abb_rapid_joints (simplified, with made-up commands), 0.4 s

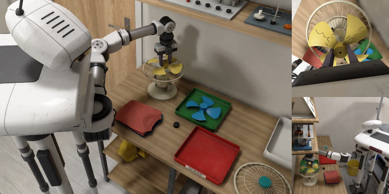R joints -96 106 90 75 74 93 -87, 561 511 218, 1 0 -100, 95 31 1, 38. Torso joints 628. Base. Camera 375 -647 1059, 5 73 -69, 100 -7 0
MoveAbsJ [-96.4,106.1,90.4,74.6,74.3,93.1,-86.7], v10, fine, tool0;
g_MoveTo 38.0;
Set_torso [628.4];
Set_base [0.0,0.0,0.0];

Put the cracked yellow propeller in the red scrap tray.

MoveAbsJ [-96.6,107.7,87.2,88.7,72.2,92.4,-98.6], v300, fine, tool0;
g_MoveTo 28.0;
